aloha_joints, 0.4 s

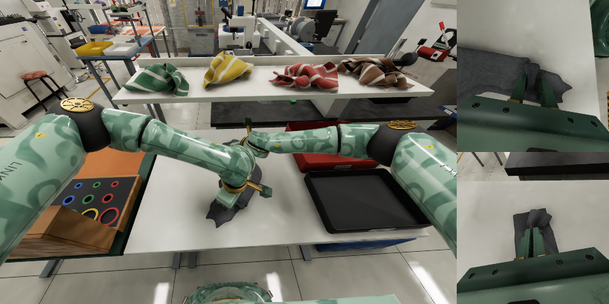R joints 90 26 -107 91 -160 53 -119, 630 -64 26, 64 24 -72, 34 -94 -2, 4. L joints 100 4 -112 102 107 -81 -5, 384 -32 22, 1 0 -100, -80 61 -1, 27. Torso joints 272. Base. Head -3 48. Camera 172 -4 505, 67 -3 -74, -5 -100 0
[1.743, 0.070, -1.953, 1.786, 1.876, -1.417, -0.079, 0.24, 1.566, 0.446, -1.873, 1.582, -2.793, 0.933, -2.078, 0.04, 0.272, 0.000, 0.000, 0.000, -0.051, 0.836]

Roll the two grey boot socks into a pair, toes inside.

[1.746, 0.104, -1.969, 1.871, 1.814, -1.394, -0.023, 0.53, 1.557, 0.440, -1.873, 1.575, -2.807, 0.933, -2.069, 0.51, 0.272, 0.000, 0.000, 0.000, -0.054, 0.838]
